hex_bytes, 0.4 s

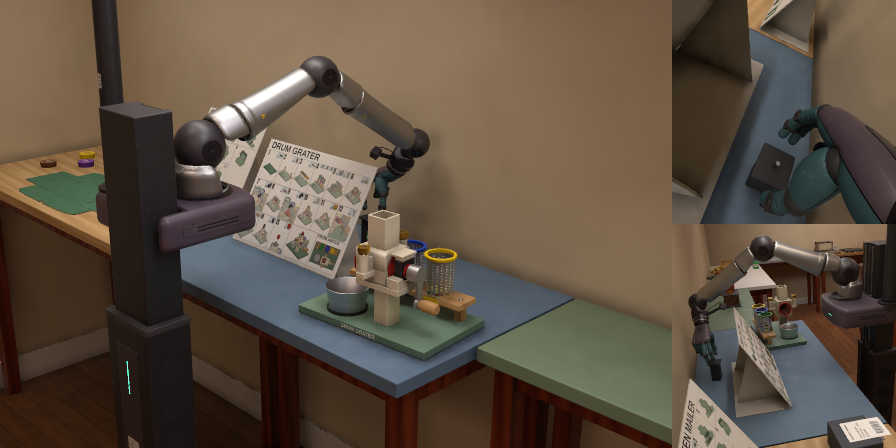R 96 776 2392, -17 98 -11, -55 0 84, 67, tips 15 6 124, 24 87 125, 6 87 126, -10 40 66, -21 39 59. Base. Camera 1759, 0 32 95, 100 0 0

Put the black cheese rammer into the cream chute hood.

7E47FD87A8008008004EE800800800800800800800800800800800800800800800800800800
